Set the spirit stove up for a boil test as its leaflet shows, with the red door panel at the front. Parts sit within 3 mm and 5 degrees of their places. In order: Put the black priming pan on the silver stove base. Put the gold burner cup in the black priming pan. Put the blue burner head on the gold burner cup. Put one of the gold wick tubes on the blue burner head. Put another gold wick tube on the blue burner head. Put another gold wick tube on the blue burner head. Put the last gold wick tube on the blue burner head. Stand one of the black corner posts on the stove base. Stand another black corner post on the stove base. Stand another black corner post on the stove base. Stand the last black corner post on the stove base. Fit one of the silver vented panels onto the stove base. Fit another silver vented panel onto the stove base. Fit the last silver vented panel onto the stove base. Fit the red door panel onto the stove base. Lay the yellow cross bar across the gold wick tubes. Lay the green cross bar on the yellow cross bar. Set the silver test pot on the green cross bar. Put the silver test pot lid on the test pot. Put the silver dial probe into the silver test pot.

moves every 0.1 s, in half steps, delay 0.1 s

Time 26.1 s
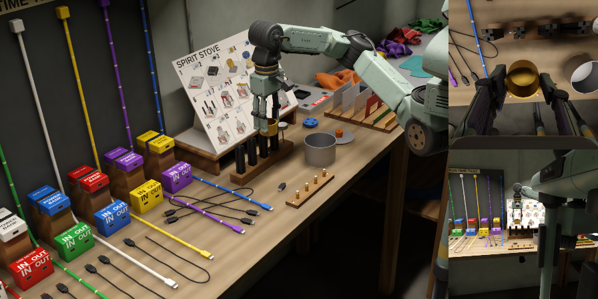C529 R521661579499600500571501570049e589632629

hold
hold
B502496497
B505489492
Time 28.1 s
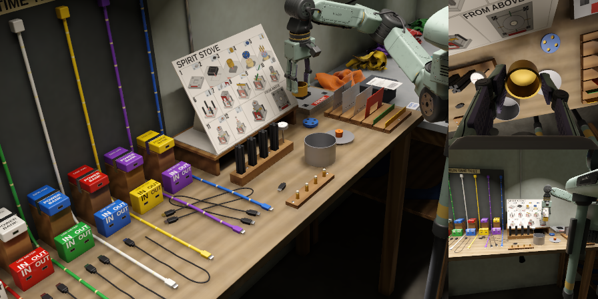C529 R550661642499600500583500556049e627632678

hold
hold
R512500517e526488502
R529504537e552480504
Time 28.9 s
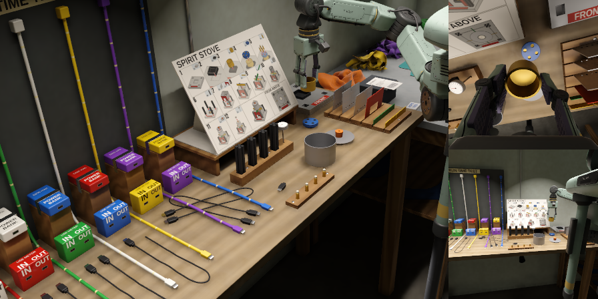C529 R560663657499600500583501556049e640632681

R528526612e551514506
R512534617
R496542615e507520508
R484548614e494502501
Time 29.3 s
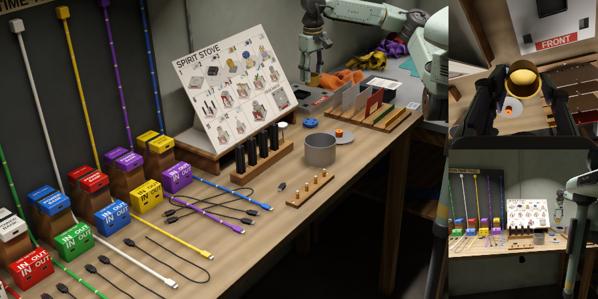C529 R566670681499600499583501556049e652635682

R476554608e480508503
R474558604
R475554586
R481546566
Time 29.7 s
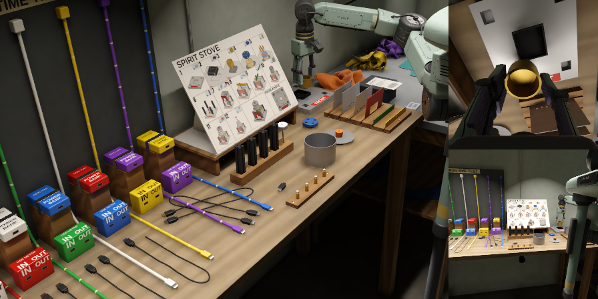C529 R562680701500600499583501556049e649638683

R487534538503498500500
R492526517
R495514504
hold
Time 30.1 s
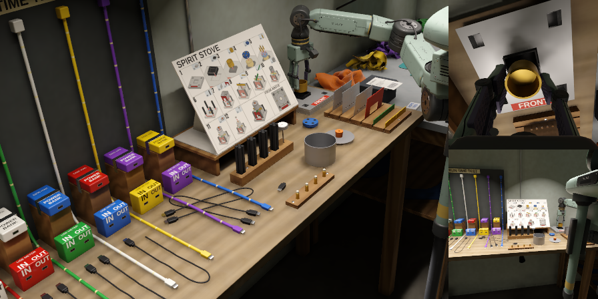C529 R560688711500600500583500556049e645643684

hold
hold
R500502500
R499506502498500499500
R499508502
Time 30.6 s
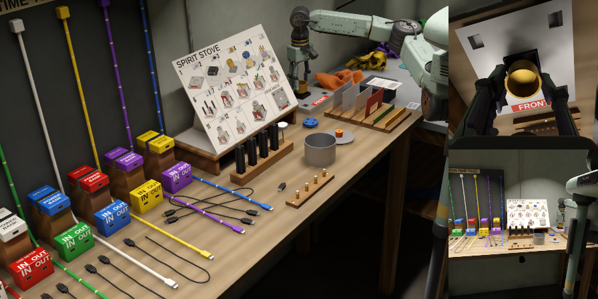C529 R559689711500600500582500557049e645643684

R499510502498500499500
R502512501
R500514500
hold
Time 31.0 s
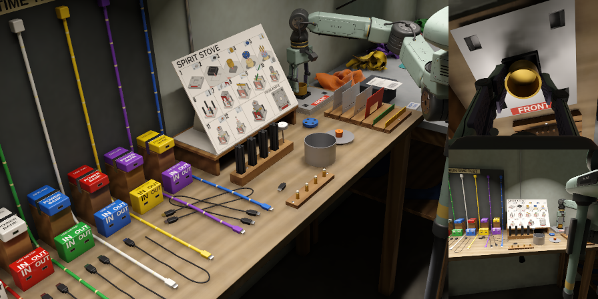C529 R559691711501600499582500557049e644644685

R500502500
hold
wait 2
R500508500
R502514501
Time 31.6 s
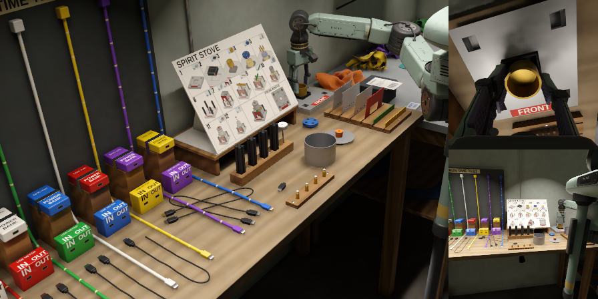C529 R559692711501600499582500557049e644645685

R502512501
hold
hold
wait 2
R500500500500500500515
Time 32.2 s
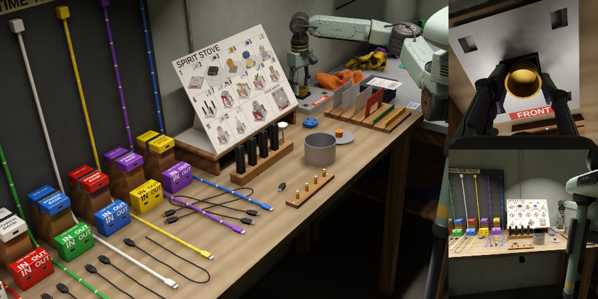C529 R560694711501600499583500557049e645646685

hold
hold
hold
hold
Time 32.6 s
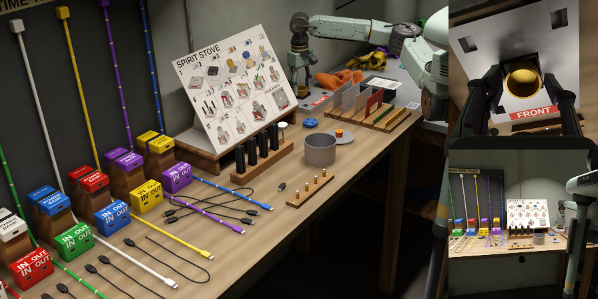C529 R560694711501600499582500557061e645646685

hold
R500492500
R500476500
R502464491500498500512
R506466475500496500500
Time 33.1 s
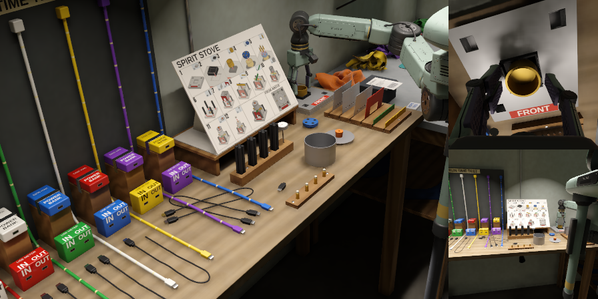C529 R560692711501600499583500556064e644645685

R518466453500490500500
R527460430500486500500
R536458409500482500500
R541462396500482500500
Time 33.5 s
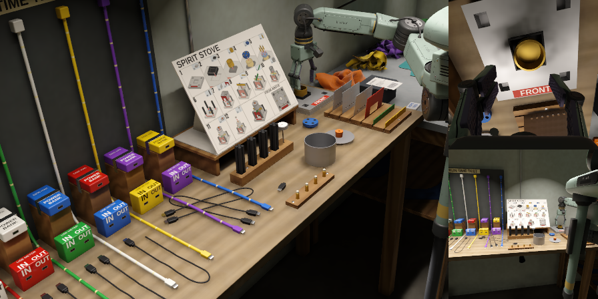C529 R563684702500600500579500562076e650641684

R534470388498482499500
R518478383498480499500
R494496382498480499500
R469518391497484500500
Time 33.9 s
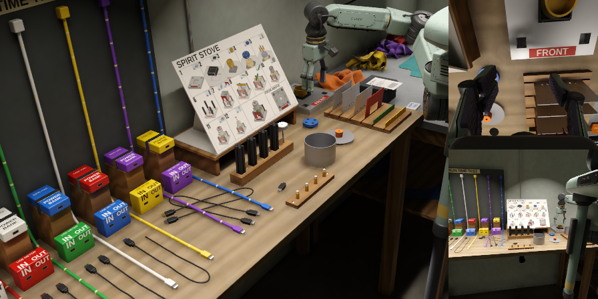C529 R569678678500600501569499572076e657636682

R460544414497488500500
R467570445498492499500
R479578469498494499500
R491564486
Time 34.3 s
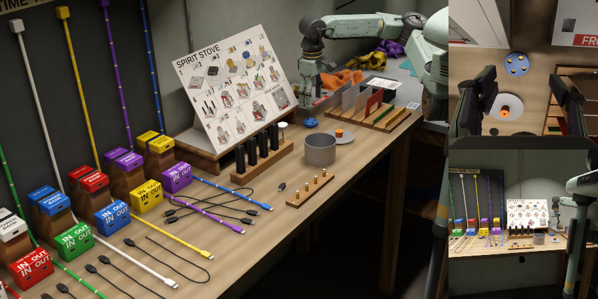C529 R563683661500600501562499578076e648638683

R498538496
R500516500
hold
hold
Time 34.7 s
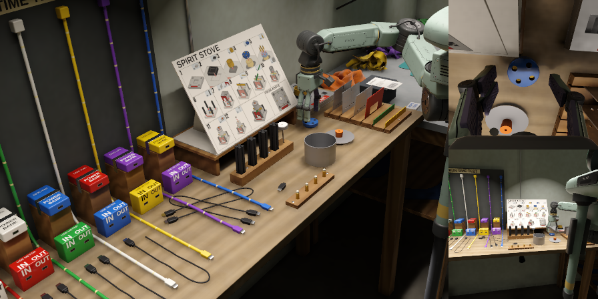C529 R561695658501600500561499579076e647643684

hold
R502514501
R502530501
R502534501
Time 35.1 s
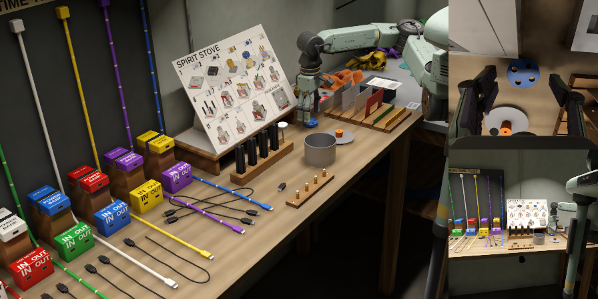C529 R561697659500600500561500579076e647643685

R500526500502500501470
R500516500
R500510500
hold
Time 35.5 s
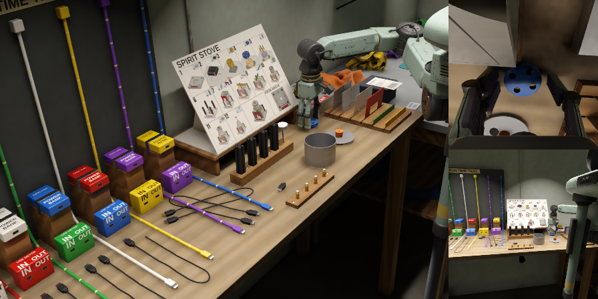C529 R562702659500600501561499579070e648646685

hold
R500500500
hold
hold
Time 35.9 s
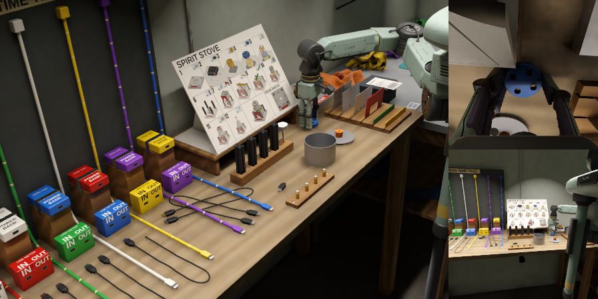C529 R562702659500600501561499579052e648646685

R500500500498500499493
hold
hold
R502478501
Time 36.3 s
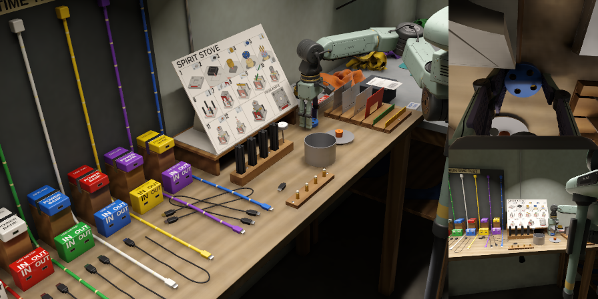C529 R562702659501600500561500579052e647646685

R505450504
R514420515502506501500
R526402532500512500500
R532410564500520500500
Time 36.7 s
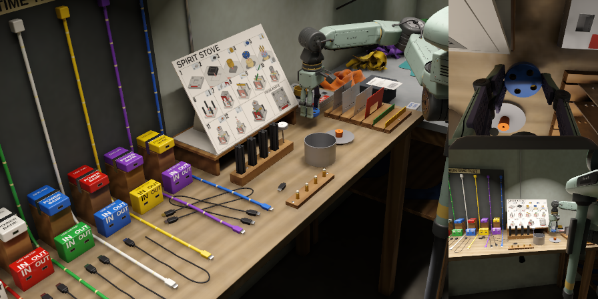C529 R563690661500600501563500578052e649642684

R528434592498524499500e538470489
R506464615498524499500
R479490624500520500500
R463514625503518500500
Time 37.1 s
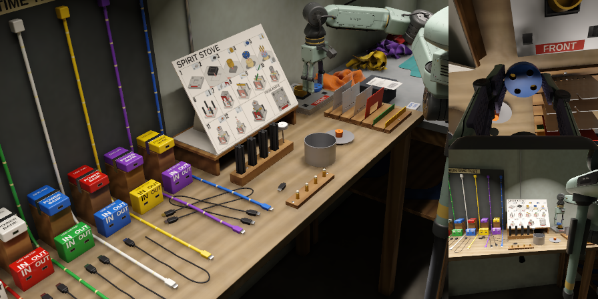C529 R567678681500600498575501566052e656636682

R462524624503516500500
R471528608503512500500
R479528587504508501500
R488528556504504501500
